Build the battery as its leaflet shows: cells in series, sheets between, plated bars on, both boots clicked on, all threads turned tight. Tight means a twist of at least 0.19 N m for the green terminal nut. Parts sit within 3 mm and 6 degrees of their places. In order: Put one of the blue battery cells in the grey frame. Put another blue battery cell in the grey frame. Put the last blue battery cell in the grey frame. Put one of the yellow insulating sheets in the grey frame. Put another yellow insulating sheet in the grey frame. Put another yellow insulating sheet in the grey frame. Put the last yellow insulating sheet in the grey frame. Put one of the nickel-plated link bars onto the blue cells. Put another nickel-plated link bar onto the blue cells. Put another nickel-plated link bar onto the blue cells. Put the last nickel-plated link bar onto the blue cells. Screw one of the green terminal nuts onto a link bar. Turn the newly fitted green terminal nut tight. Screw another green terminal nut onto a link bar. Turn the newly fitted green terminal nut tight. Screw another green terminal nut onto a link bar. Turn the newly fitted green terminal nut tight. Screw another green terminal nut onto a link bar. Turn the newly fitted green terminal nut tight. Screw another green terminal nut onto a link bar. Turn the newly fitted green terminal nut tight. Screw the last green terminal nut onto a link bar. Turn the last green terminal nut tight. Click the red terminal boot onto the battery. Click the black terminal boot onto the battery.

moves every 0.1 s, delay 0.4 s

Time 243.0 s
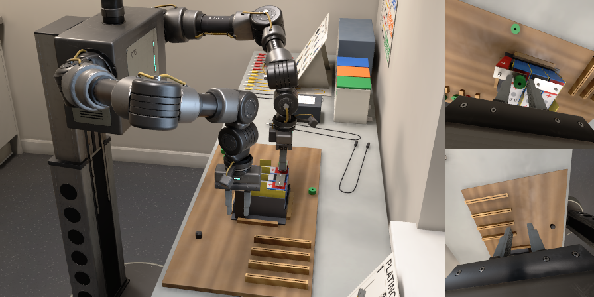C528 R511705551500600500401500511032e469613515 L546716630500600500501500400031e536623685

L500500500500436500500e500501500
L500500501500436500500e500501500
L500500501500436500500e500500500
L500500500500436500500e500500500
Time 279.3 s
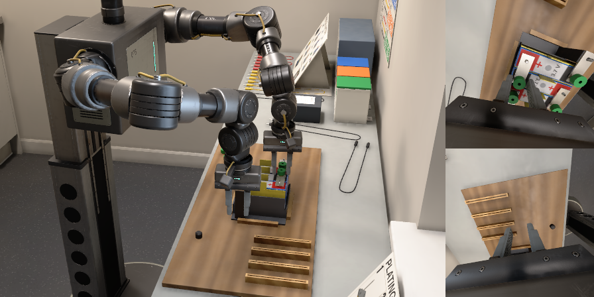C528 R511705551500600500401500511032e469613515 L544716619500600500400500496031e531622673

L500500501500436500500e500498500
L500500501500435500500e501498502
L500500501500436500500e501498502
L500500501500436500500e501500502
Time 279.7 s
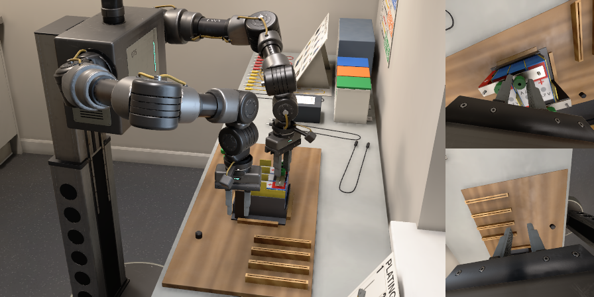C528 R511705551500600500401500511032e469613515 L545716619500600500439500421031e532625675

L500499501500436500500e500500500
L499500501500435500500e500500500
L499500501500435500500e500498500
L499500501500436500500e501500502
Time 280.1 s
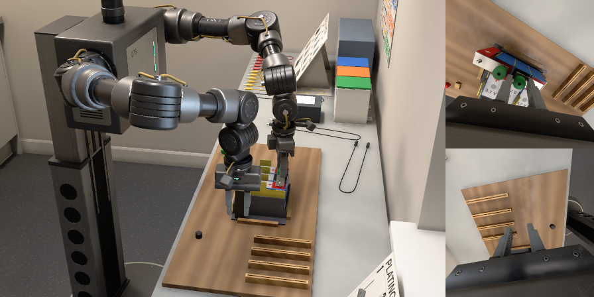C528 R511706551500600500401500511032e469613515 L545716619500600500520500402031e532625675

L499499500499436500500e501499502
L499500500499435501500e501501502
L499500500500435501500e500499500
L499501500500436501500e499500498
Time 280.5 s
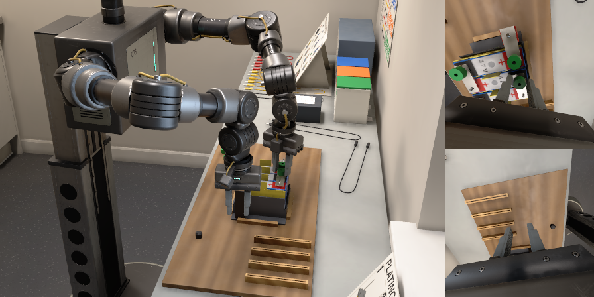C528 R511705551500600500401500511032e469613515 L545716619501600500587500452031e532625675

L499500499500441500500
L499499499500453500482e501503501
L499500501500486500500
L500499501500522500500
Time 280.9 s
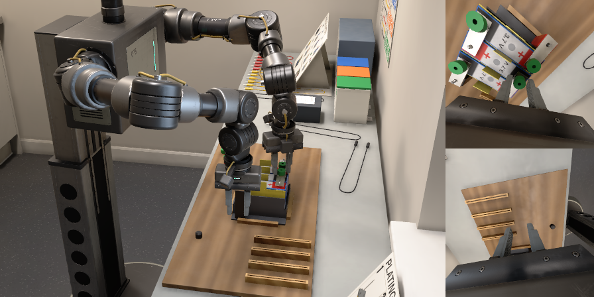C528 R511705551500600500401500511032e469613515 L544716619500600500594500534031e532625675

L500500500500549500500
L500500500500561500500e496484495
L501500500500564500500
L501500500500564499500
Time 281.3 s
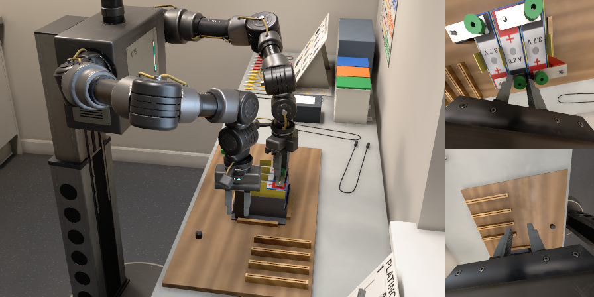C528 R511706551500600500401500511032e469613515 L544716619500600500560500580024e532625675

L501500500500565499500
L501500500500566499500
L501500499500565499500e495489494
L500500499500564499500e498496498
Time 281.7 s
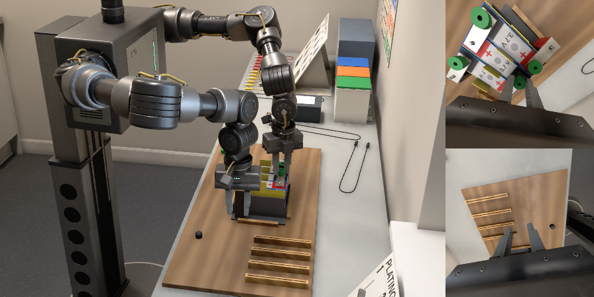C528 R511705552500600500401500511032e469613515 L544716619500600500598500521024e531620674

L500500499500564499500e499500498
L500499499500565499500e500500500
L500499499500565499500e499499498
L500500499500565499500e500500500
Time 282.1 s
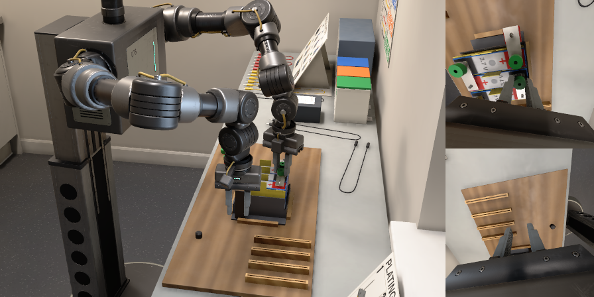C528 R511705551500600500401500511032e469613515 L545716619500600500579500439024e529615672

L499500499500566500500e500500500
L499500499500565500500e501501502
L499500499500565500500e500499501
L499499499500564500500e500499501
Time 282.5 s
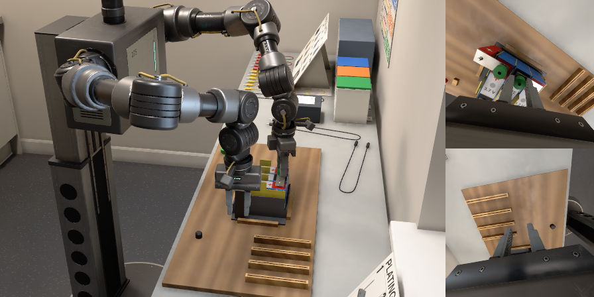C528 R512705551500600500401500511032e469613515 L545716619500600500505500400024e529615671

L499499499500565500500e500499501
L499500500500565500500e500500500
L499500500500565500500e500498501
L499500500500564500500e500498501
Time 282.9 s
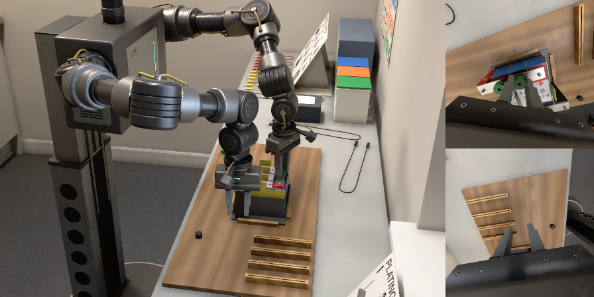C528 R512705551500600500401500511032e469613515 L545716619500600500427500432024e529615671

L499500500500565500500e501500502
L499499500500564500500e501501502
L499499501500564500500
L499499501500564500500
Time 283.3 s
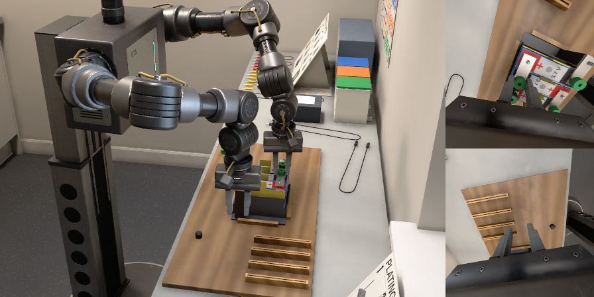C528 R512705551500600500401500511032e469613515 L544716619500600500401500511024e529615671

L499500501500559500500
L500500500500550500500
L500499500500531500500
L500499500500514500500
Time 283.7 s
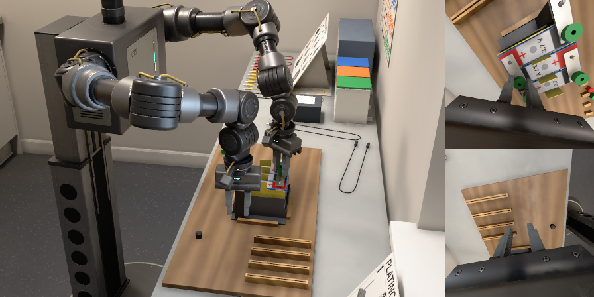C528 R512705551500600500401500511032e469613515 L544716619500600500444500583024e529615671

hold
hold
hold
L499500500500482500510
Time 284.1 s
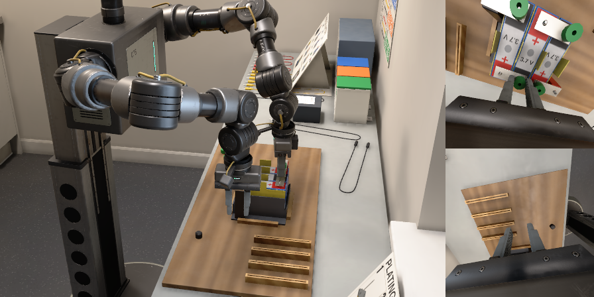C528 R511705551500600500401500511032e469613515 L544716619500600500507500600024e526610668

L499500499500462500507
L499501499500446500500
L500500500500439500500
L500501500500436500500
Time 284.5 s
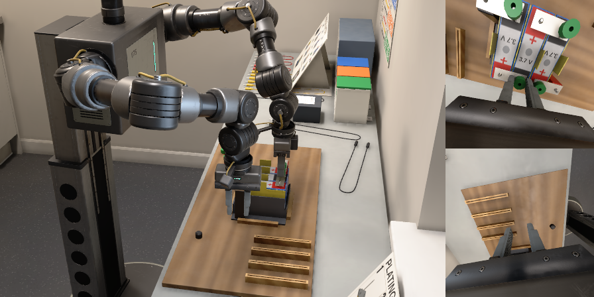C528 R512705551500600500401500511032e469613515 L544716619500600500509500600024e526610668

L501500500500435500500
L501501500500435500500
L501500500500436500500
L501500500500435500500
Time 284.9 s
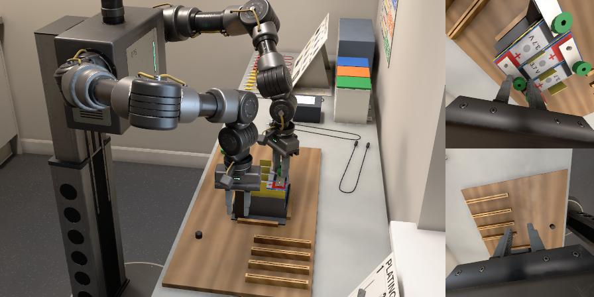C528 R511705551500600500401500511032e469613515 L544716619500600500441500581031e528614670

L501500500500436500500
L501500500500435500500e503510504
L501500501500436500500e502503503
L500500501500435500500e501499502
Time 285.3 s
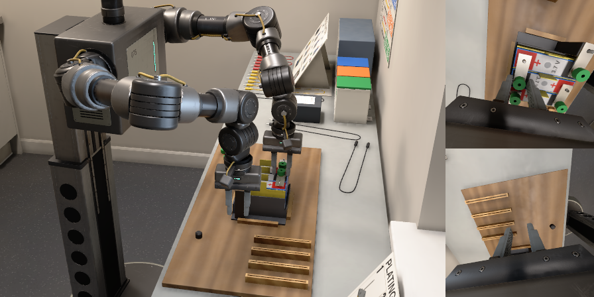C528 R511705551500600500401500511032e469613515 L544717619500600500400500508031e531621673

L500499501500435500500e500498500
L500500501500435500500e500499500
L500500501500435500500e500500500
L500501501500435500500e501501502
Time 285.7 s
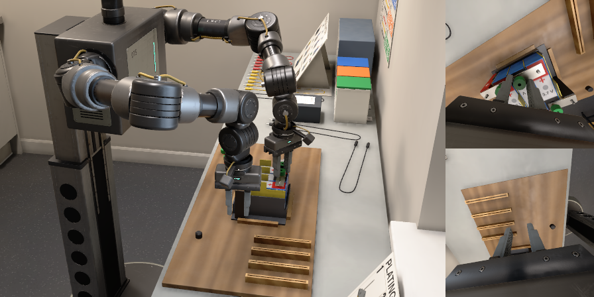C528 R512705551500600500401500511032e469613515 L545717619500600500429500429031e532625674

L500499501500435500500e499498499
L500499501500435500500e500500500
L499499501500435500500e500499500
L498500501500435500500e500500500
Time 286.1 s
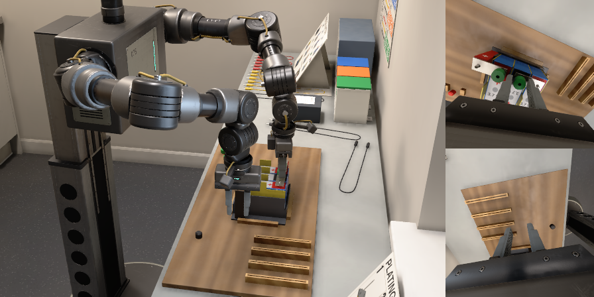C528 R511705551500600500401500511032e469613515 L545717619500600500508500400031e532625675

L499501501500436500500e500500500
L499500500499435501500e501501502
L499500500499435500500e501499502
L499500500500435500500e501501501
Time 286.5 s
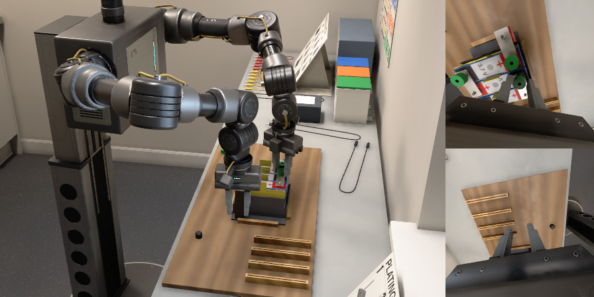C528 R511705551500600500401500511032e469613515 L545716619501600500581499442031e532625675

L499500500500435500500e500500500
L499499499500441501500
L499500500500452501482
L500500500500486500500
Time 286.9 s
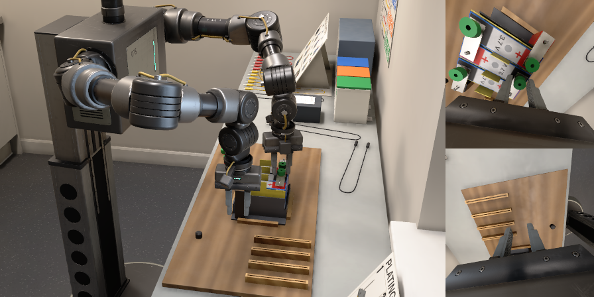C528 R512705551500600500401500511032e469613515 L544717619501600500597499524031e532625675

L500500501500522500500e499491499
L500500500500549500500
L500500500500561500500
L500500500500564500500
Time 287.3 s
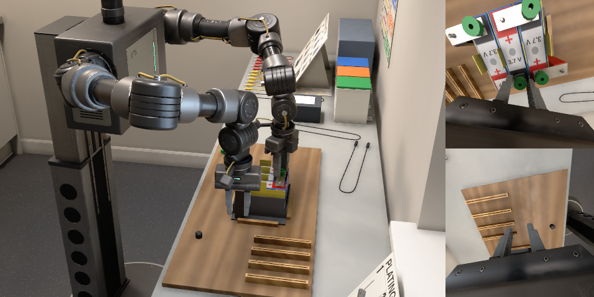C528 R511705551500600500401500511032e469613515 L544717619500600500558500582025e532627675

L500500500500565500500e495483494
L500500499500564499500
L500500499500564499500
L500500499500564500500e496490496
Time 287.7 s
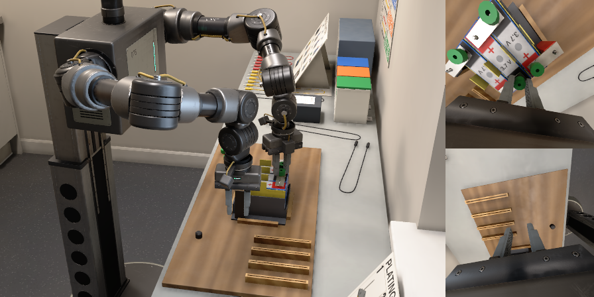C528 R511705551500600500401500511032e469613515 L544717620500600500595500532023e532623674

L500500499500565500500e498495498
L500500499500565499500e499497499
L500500499500566500500e499498499
L499500499500565500500e500501500
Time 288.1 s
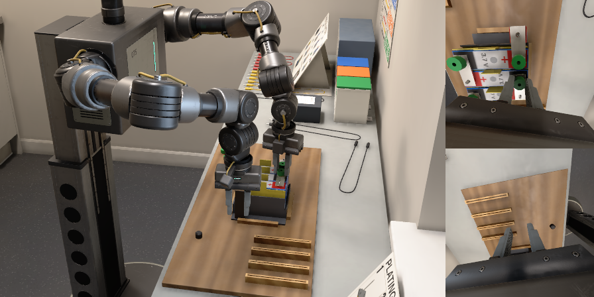C528 R512705551500600500401500511032e469613515 L545717619500600500586500449023e530617672

L499500499500565500500e500501500
L499500499500564500500e501502501
L499500499500565500500e500500500
L498500499500565500500e500500500
